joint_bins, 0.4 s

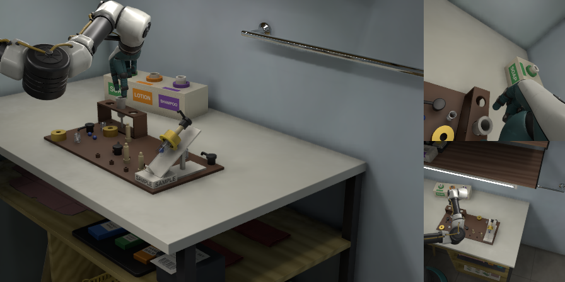R joints 18 68 98 92 -78 -39, 458 -451 925, 0 0 -100, 68 73 0, 33, tips 15 14 124, 15 80 126, 6 44 74, -10 41 66, -22 40 59. Torso joints 298. Base. Camera -1131 -1425 1469, 86 38 -35, 40 -91 0

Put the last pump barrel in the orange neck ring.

128 125 126 125 127 127 68 128 133 128 128 124 128 128 128 128 128 128 128 128 128 128 128 128 128 128
